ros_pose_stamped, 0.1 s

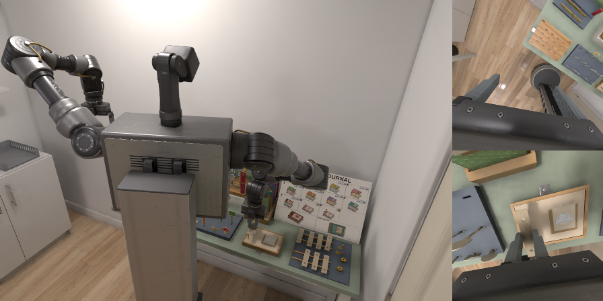R 333 -282 878, 0 0 -100, -33 -94 0, 21. L 425 436 1292, 0 0 -100, 0 -100 0, 110. Base. Camera -719 -216 1797, 89 6 -45, 8 -100 3
right_pose: {position: {x: 0.3332, y: -0.2820, z: 0.8775}, orientation: {x: -0.986, y: 0.169, z: -0.001, w: 0.001}}
right_gripper: {position: 0.0211}
left_pose: {position: {x: 0.4245, y: 0.4356, z: 1.2918}, orientation: {x: -1.000, y: 0.000, z: 0.000, w: 0.000}}
left_gripper: {position: 0.1100}
base: {forward: 0.0000, left: 0.0000, turn_left: 0.000}

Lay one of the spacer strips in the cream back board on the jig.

right_pose: {position: {x: 0.3349, y: -0.2768, z: 0.8764}, orientation: {x: -0.986, y: 0.169, z: 0.003, w: 0.000}}
right_gripper: {position: 0.0152}
left_pose: {position: {x: 0.4248, y: 0.4359, z: 1.2918}, orientation: {x: -1.000, y: 0.000, z: 0.000, w: 0.000}}
base: {forward: 0.0002, left: 0.0000, turn_left: 0.000}
